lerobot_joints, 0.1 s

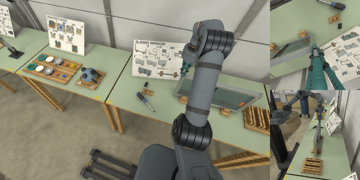R joints -24 19 43 74 -21 74 142, 650 99 248, 0 0 -100, -38 92 0, 8. Torso joints 877. Base. Camera 8 194 880, 54 20 -82, 34 -94 0
{"j1.pos": -24.0, "j2.pos": 19.3, "j3.pos": 43.3, "j4.pos": 74.0, "j5.pos": -20.6, "j6.pos": 73.5, "j7.pos": 141.8, "grip.pos": 6, "t1.pos": 877.0, "forward.pos": 0.0, "left.pos": 0.0, "turn_left.pos": 0.0}

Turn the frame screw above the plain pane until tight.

{"j1.pos": -21.3, "j2.pos": 16.0, "j3.pos": 42.5, "j4.pos": 75.2, "j5.pos": -20.3, "j6.pos": 72.9, "j7.pos": 124.0, "grip.pos": 14, "t1.pos": 877.0, "forward.pos": 0.0, "left.pos": -0.1, "turn_left.pos": 0.0}
